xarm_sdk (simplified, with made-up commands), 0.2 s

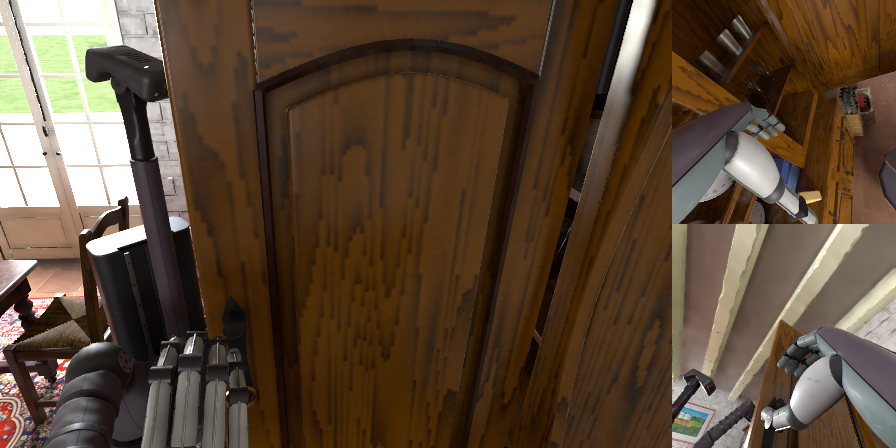R 535 -189 1509, -82 55 16, 20 1 98, 60, tips 15 4 140, 21 79 140, 4 80 140, -12 81 136, -27 83 121. L 126 426 1518, 0 0 -100, -100 0 0, 114, tips 15 24 137, 21 -109 141, 4 -109 141, -13 -110 136, -28 -111 118. Camera 841 -290 1807, -65 61 -44, 68 73 0
right.set_servo_cartesian([534.7, -189.3, 1508.7, 80.8, -7.0, -122.9])
right.set_gripper_position(447)
right.move_thumb(14.8, 4.3, 139.9)
right.move_index(21.5, 78.8, 140.4)
right.move_middle(4.0, 79.9, 140.2)
right.move_ring(-12.5, 80.5, 135.9)
right.move_little(-27.4, 82.8, 120.6)
left.set_servo_cartesian([126.1, 426.2, 1518.2, 179.9, -0.1, -90.0])
left.set_gripper_position(850)
left.move_thumb(15.0, 24.4, 137.4)
left.move_index(21.1, -109.2, 140.6)
left.move_middle(4.0, -109.3, 140.5)
left.move_ring(-12.5, -110.0, 135.9)
left.move_little(-28.1, -111.1, 118.1)

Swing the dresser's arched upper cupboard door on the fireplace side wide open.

finish()
